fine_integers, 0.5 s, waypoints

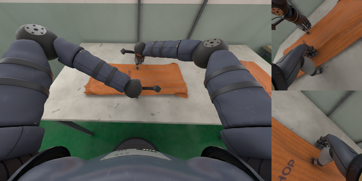R 696 -14 17, -1 0 -100, 100 -3 -2, 51, tips 14 14 124, 21 80 125, 4 80 125, -13 81 122, -28 83 109. L 442 -8 17, 4 -1 -100, -100 2 -4, 52, tips 15 -13 124, 21 -80 125, 4 -81 125, -13 -81 122, -28 -83 109. Base. Head 0 55. Camera 122 0 492, 57 0 -82, 0 -100 0
69554,-1360,1724,-22397,-21843,128,5110,1443,1406,12444,2105,8008,12525,392,8024,12491,-1272,8086,12156,-2765,8270,10911,44153,-765,1677,-21782,22289,-537,5229,1506,-1318,12444,2132,-8035,12513,375,-8060,12529,-1256,-8057,12154,-2756,-8296,10931,0,0,0,10,9609

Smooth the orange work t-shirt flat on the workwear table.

69638,-1262,1531,-22512,-21798,162,5347,1652,1181,12431,2101,7987,12527,395,8033,12488,-1269,8105,12158,-2757,8245,10907,44153,-765,1477,-21695,22205,-538,5262,1521,-1293,12444,2127,-8072,12514,378,-8062,12535,-1252,-8043,12156,-2747,-8330,10926,0,1,8,-8,9605
